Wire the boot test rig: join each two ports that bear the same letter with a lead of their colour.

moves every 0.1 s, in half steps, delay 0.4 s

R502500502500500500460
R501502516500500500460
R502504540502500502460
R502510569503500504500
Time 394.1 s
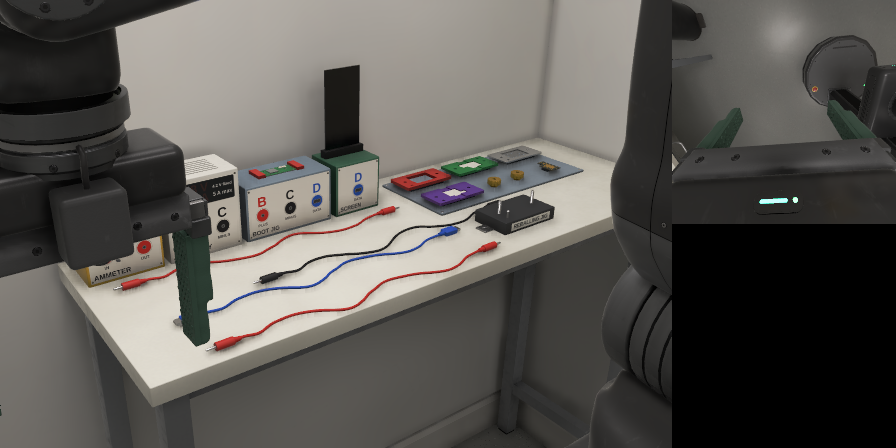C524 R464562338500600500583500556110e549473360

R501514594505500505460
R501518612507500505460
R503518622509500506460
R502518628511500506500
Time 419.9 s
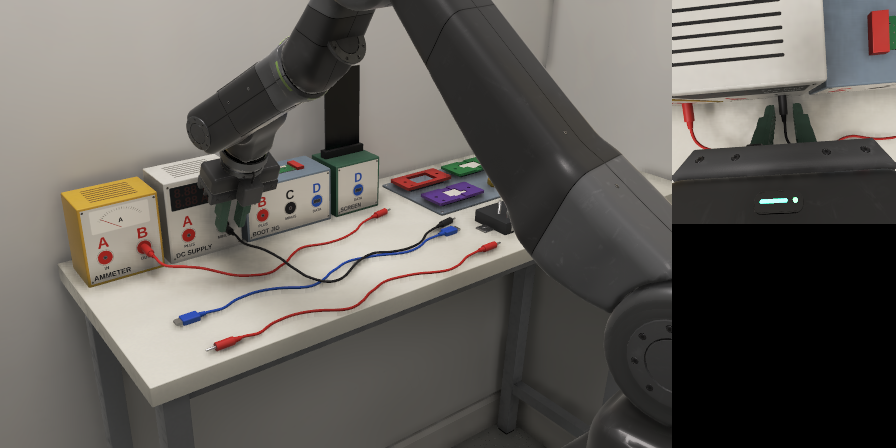C524 R457619513476591535582500557022e512510430

R604494548500560500500
R600498549500560500500
R598498549500560500500
R596500552500560498500
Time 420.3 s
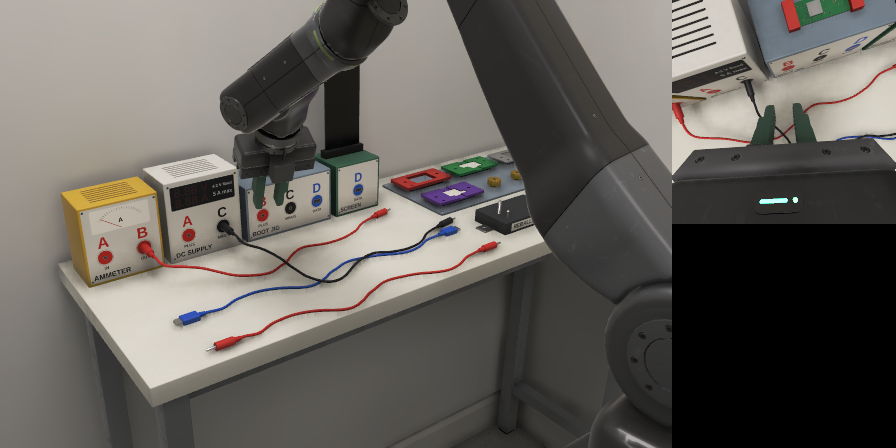C524 R476609513486591540594500533024e521500426

R595506556500558498500
R589514567502556500500
R579522576502552500500
R560526573500542500500
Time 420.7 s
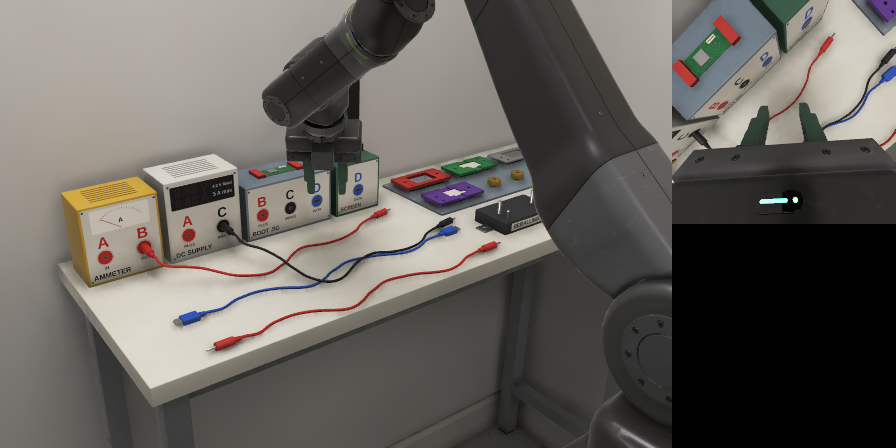C524 R498608524505591542599500488038e527501432

R537526562500530500500
R518518539502518500500
R507506515
hold
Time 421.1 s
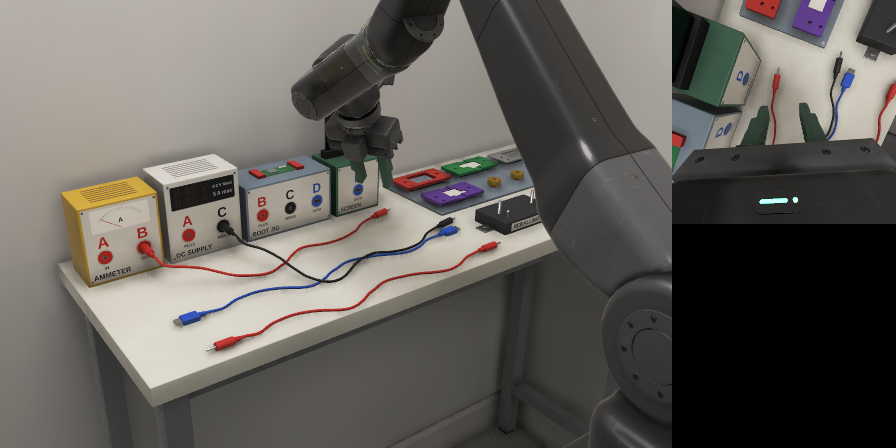C524 R517612539522591536585500447038e530510444

hold
hold
hold
hold
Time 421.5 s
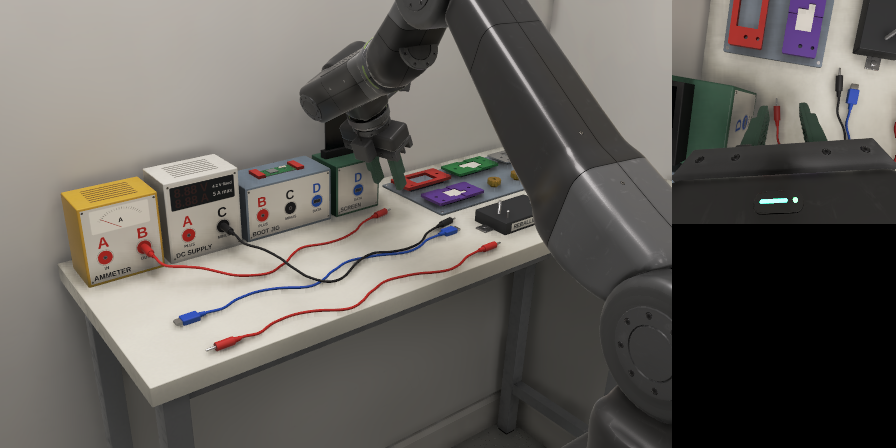C524 R523616549528591532576500434038e530520452

R498498498
hold
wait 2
R499514494500502500508
R496530493500506498500
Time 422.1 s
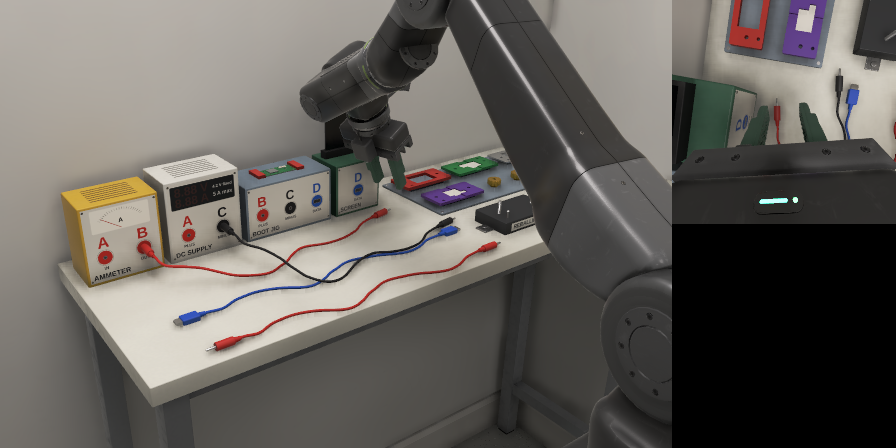C524 R523616549527591532576500435038e530520452

R496536493500508498500
R497534495500508500500
R497536495
R497536495500504500500
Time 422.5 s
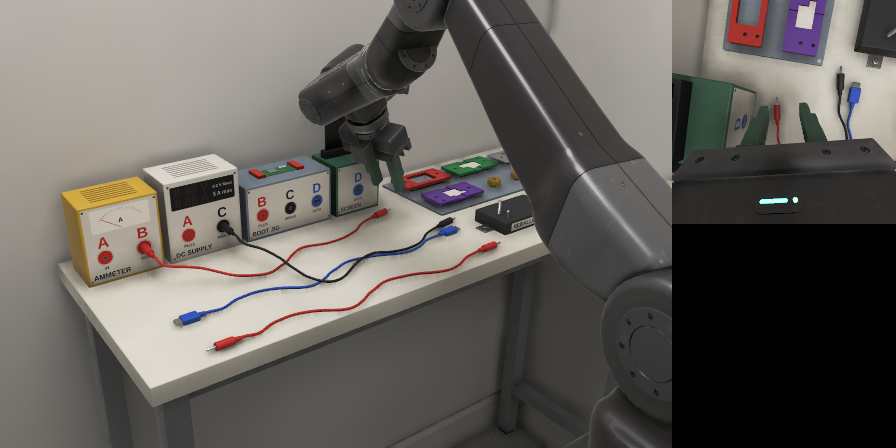C524 R522618548528591532575500434038e530520452

R499530496
R502524498
R502512498
hold
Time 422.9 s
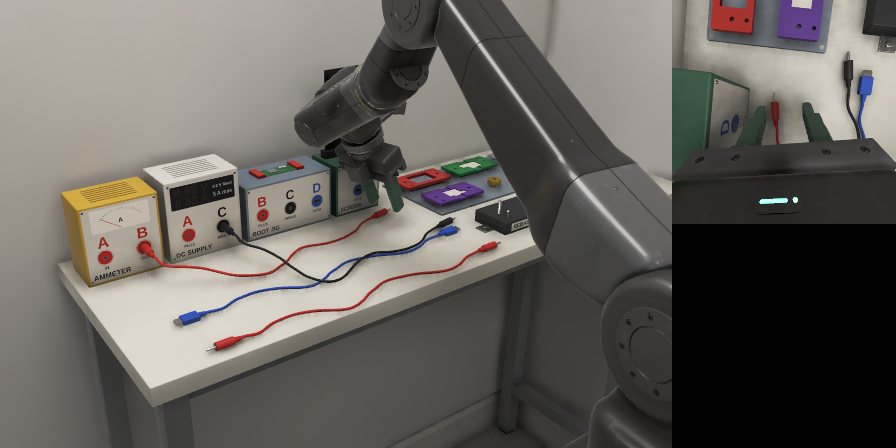C524 R521627547530591530572499430046e527525454

hold
R500498498500500500460
R500498498500500500460
R500498498500500500460
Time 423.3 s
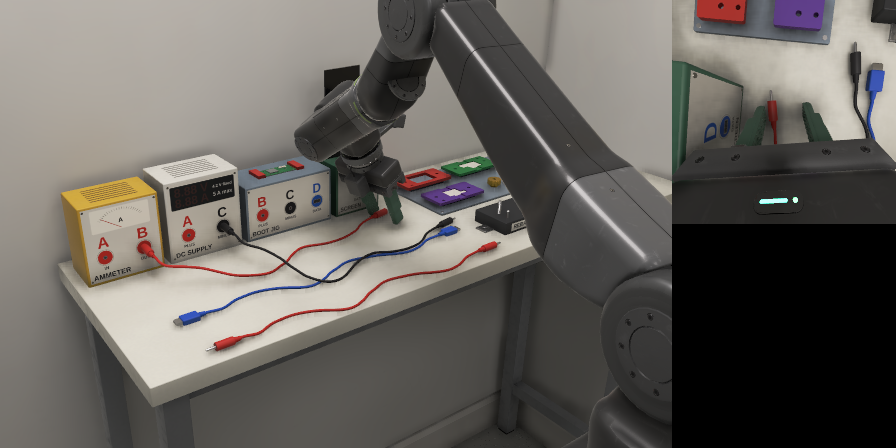C524 R521631547530591530571499430046e527528456

hold
R502498498500500500475
hold
hold
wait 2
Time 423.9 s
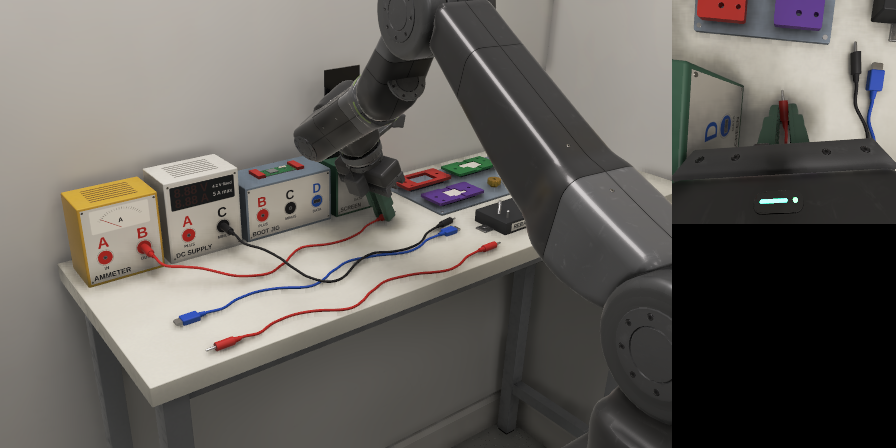C524 R521631547530591530571499430011e526528456

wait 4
R502498500
hold
hold
hold
R502478489502496502500
R503452483502490502500
R499426474502478502500
R492418463500464500500
